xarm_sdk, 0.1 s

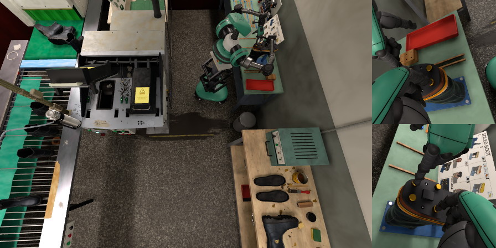R 379 -117 1097, -10 -13 -99, 62 76 -17, 70, tips 15 -13 123, 15 101 125, 6 44 74, -10 40 66, -21 39 60. L 373 34 1101, 0 22 -97, -3 97 22, 72, tips 15 12 123, 16 -105 124, 6 -44 75, -10 -41 66, -21 -39 60. Base. Camera -873 -1035 2448, 10 25 -96, 94 -33 1
right.set_servo_cartesian([379.4, -117.1, 1096.9, -170.4, 0.5, 140.8])
right.set_gripper_position(617)
right.move_thumb(14.7, -12.5, 122.8)
right.move_index(15.2, 100.8, 124.9)
right.move_middle(6.2, 43.6, 73.9)
right.move_ring(-9.7, 40.2, 66.2)
right.move_little(-21.1, 39.4, 59.7)
left.set_servo_cartesian([372.6, 33.7, 1101.1, 167.1, 0.2, -178.5])
left.set_gripper_position(633)
left.move_thumb(15.4, 12.0, 123.1)
left.move_index(15.8, -105.2, 123.8)
left.move_middle(6.4, -43.8, 74.5)
left.move_ring(-10.2, -40.5, 66.0)
left.move_little(-21.2, -39.2, 60.0)
base.move(0.0, 0.0, 0.0)

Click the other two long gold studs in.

right.set_servo_cartesian([376.8, -121.0, 1093.8, -166.0, -0.1, 141.0])
right.set_gripper_position(486)
right.move_thumb(14.7, -12.1, 123.2)
right.move_index(18.1, 91.3, 126.8)
right.move_middle(6.3, 43.2, 73.7)
right.move_ring(-9.8, 40.1, 65.9)
right.move_little(-20.8, 39.4, 59.8)
left.set_servo_cartesian([374.7, 35.1, 1100.9, 165.9, -0.2, -178.9])
left.move_thumb(15.4, 11.3, 123.2)
left.move_index(17.8, -106.1, 123.9)
left.move_middle(6.5, -43.6, 74.3)
left.move_ring(-10.2, -40.6, 66.0)
left.move_little(-21.5, -38.7, 60.4)
base.move(0.1, 0.0, 0.0)
